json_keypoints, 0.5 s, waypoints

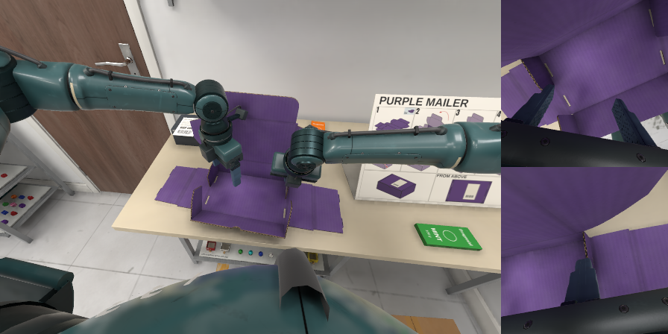R 489 -22 78, 43 7 -90, 1 -100 -7, 0. L 451 147 114, 7 -4 -100, -64 -77 -2, 84. Base. Head 11 46. Camera 107 14 503, 68 13 -72, 19 -98 0
{"right": {"points": [436.6, -30.5, 186.2, 488.5, -12.5, 79.0, 488.7, -32.4, 77.6]}, "left": {"points": [442.8, 150.8, 233.1, 418.1, 106.6, 112.6, 484.4, 186.6, 114.4]}, "base": [0.0, 0.0, 0.000], "head": [0.187, 0.803]}

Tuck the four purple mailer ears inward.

{"right": {"points": [437.7, -29.5, 176.4, 487.9, -10.8, 68.5, 488.2, -31.0, 67.0]}, "left": {"points": [401.6, 212.5, 239.3, 356.5, 198.9, 119.3, 449.9, 209.7, 119.8]}, "base": [0.1, 0.1, 0.000], "head": [0.186, 0.800]}
